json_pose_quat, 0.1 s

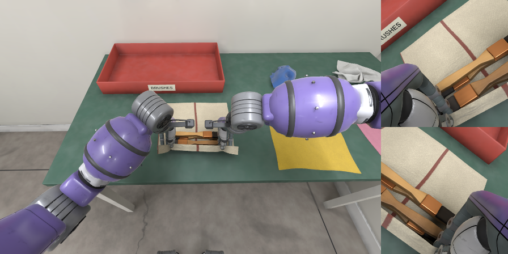R 415 -108 51, -31 0 -95, 95 1 -31, 0, tips 15 39 125, 21 50 126, 5 48 126, -13 47 122. L 414 67 50, -32 0 -95, -95 0 32, 0, tips 17 -47 122, 21 -57 126, 4 -51 124, -13 -49 121. Base. Head 0 55. Camera 139 0 548, 57 0 -82, 0 -100 0
{"right": {"position": [0.415, -0.108, 0.051], "rotation": [0.110, -0.696, -0.701, 0.110], "gripper": 0.000, "thumb": [0.015, 0.039, 0.125], "index": [0.021, 0.050, 0.126], "middle": [0.005, 0.048, 0.126], "ring": [-0.013, 0.047, 0.122]}, "left": {"position": [0.414, 0.067, 0.050], "rotation": [0.114, 0.699, -0.697, -0.114], "gripper": 0.000, "thumb": [0.017, -0.047, 0.122], "index": [0.021, -0.057, 0.126], "middle": [0.004, -0.051, 0.124], "ring": [-0.013, -0.049, 0.121]}, "base": [0.000, 0.000, 0.000], "head": [-0.002, 0.961]}

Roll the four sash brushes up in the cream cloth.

{"right": {"position": [0.416, -0.108, 0.051], "rotation": [0.119, -0.695, -0.699, 0.119], "gripper": 0.001, "thumb": [0.020, 0.078, 0.103], "index": [0.018, 0.025, 0.113], "middle": [0.005, 0.036, 0.119]}, "left": {"position": [0.416, 0.067, 0.050], "rotation": [0.120, 0.698, -0.696, -0.120], "thumb": [0.021, -0.075, 0.105], "index": [0.019, -0.033, 0.114], "middle": [0.005, -0.043, 0.120]}, "head": [0.001, 0.961]}
